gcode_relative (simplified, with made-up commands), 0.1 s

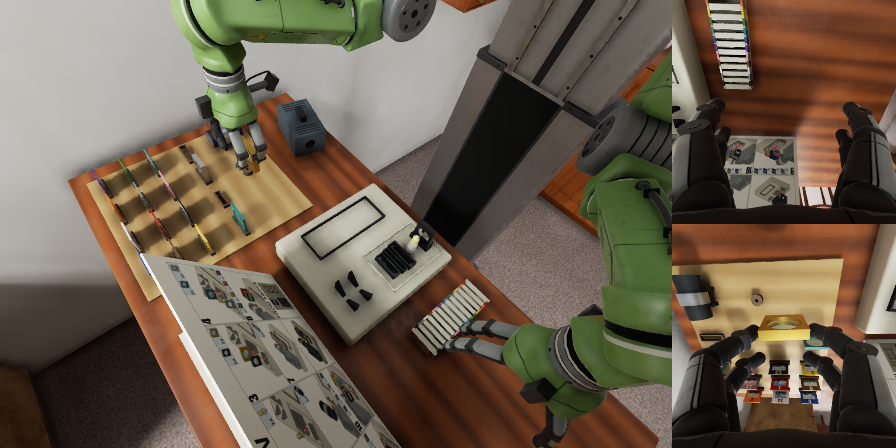R 450 -269 152, 0 -5 -100, 0 100 -5, 51, tips 18 -33 147, 18 34 147, -18 31 147, -18 -31 146. L 382 305 151, 0 0 -100, -1 100 0, 126, tips 18 74 147, 18 -74 147, -18 -74 147, -18 74 147. Base. Camera 628 192 623, -39 -38 -83, -78 63 8

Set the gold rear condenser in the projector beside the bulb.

T1 G91 G1 X-8.0 Y22.9 Z0.2 A-0.6 B-0.3 C0.0 S36.2
T1 M100 (index) 0.0 1.7 0.8
